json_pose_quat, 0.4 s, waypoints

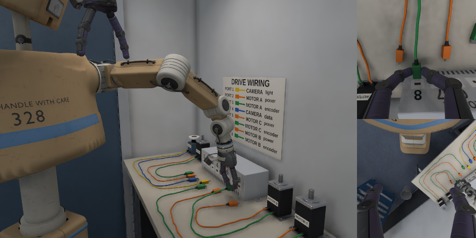R 266 40 1380, 5 0 -100, 0 100 0, 126, tips 0 -74 146, 0 74 147. L 461 439 906, 11 12 -99, -74 67 0, 11, tips 0 15 145, 0 -13 146. Base. Camera 701 -428 1329, -46 87 -18, 89 46 -2
{"right": {"position": [0.266, 0.040, 1.380], "rotation": [0.027, 0.000, 1.000, -0.001], "gripper": 0.126, "thumb": [0.000, -0.074, 0.146], "index": [0.000, 0.074, 0.147]}, "left": {"position": [0.461, 0.439, 0.906], "rotation": [0.074, -0.406, 0.910, 0.033], "gripper": 0.011, "thumb": [0.000, 0.015, 0.145], "index": [0.000, -0.013, 0.146]}, "base": [0.000, 0.000, 0.000]}

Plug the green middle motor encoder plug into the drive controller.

{"left": {"position": [0.463, 0.442, 0.907], "rotation": [0.072, -0.406, 0.910, 0.033], "gripper": 0.000, "thumb": [0.000, -0.005, 0.136], "index": [0.000, 0.015, 0.131]}}
